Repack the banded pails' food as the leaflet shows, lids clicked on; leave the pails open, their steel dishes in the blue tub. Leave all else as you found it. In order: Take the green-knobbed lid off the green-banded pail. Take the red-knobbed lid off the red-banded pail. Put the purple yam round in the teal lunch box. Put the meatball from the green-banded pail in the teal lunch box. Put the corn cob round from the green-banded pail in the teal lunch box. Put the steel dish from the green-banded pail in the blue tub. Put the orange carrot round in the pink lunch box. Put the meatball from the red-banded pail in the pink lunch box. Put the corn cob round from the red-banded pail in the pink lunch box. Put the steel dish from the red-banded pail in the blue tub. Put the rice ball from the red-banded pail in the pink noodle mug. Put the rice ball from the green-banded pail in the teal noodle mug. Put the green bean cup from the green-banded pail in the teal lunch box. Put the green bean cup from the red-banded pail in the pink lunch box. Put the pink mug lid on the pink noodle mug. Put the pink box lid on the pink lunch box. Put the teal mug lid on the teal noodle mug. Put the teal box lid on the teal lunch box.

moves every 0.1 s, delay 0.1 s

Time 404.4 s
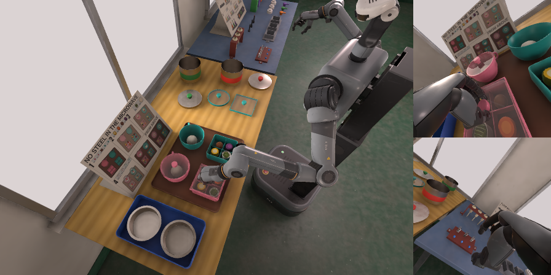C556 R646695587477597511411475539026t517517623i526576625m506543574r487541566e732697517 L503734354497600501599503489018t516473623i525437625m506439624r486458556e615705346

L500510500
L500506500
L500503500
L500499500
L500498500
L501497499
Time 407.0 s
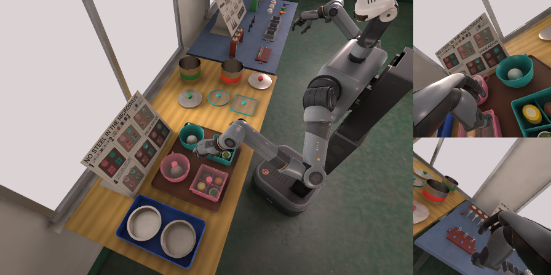C556 R645695586477597511411475539026t517517623i526576625m506543574r487541566e732697517 L500719381499600502599501484038t517480624i526426625m506426625r487460566e603703344

L496499554500503500500
L497500554500503500500e471501509
L499500554500503500500e471500510
L502500554500503500500
L504499553500503500500
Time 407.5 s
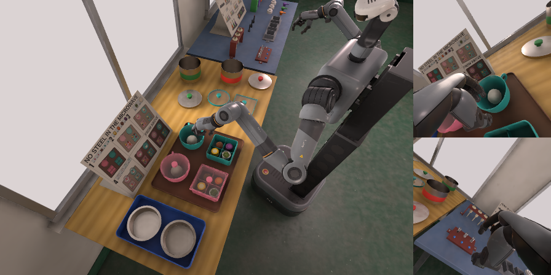C556 R645695586477597511411475539026t517517623i526576625m506543574r487541566e732697517 L498719410499600501598501479038t517480624i526426625m506426625r487460566e588705349

L506499553500503500500
L508500553500503500500
L510500553500503500500
L512499553501503500500
L513500553501503500500
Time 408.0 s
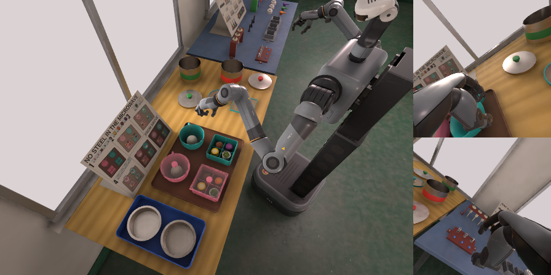C556 R645695586477597511411475539026t517517623i526576625m506543574r487541566e732697517 L502719440499600500597501474038t517480624i526426625m506426625r487460566e571706360

L515500552500503500500
L516499551500503500500
L516500551500503499500
L517500552500503499500e482501539
L517500552501503500500
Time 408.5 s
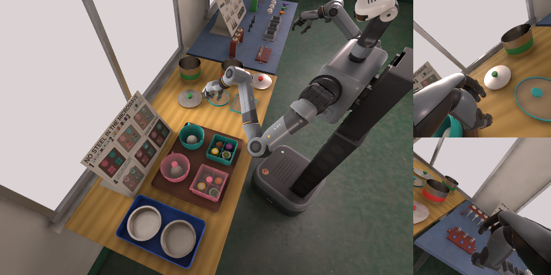C556 R645695586477597511411475539026t517517623i526576625m506543574r487541566e732697517 L511719468500600500595500469038t517480624i526426625m506426625r487460566e559708380

L516501551501503500500
L516505549500503500500
L513514540500503500500
L510523529
L505526515
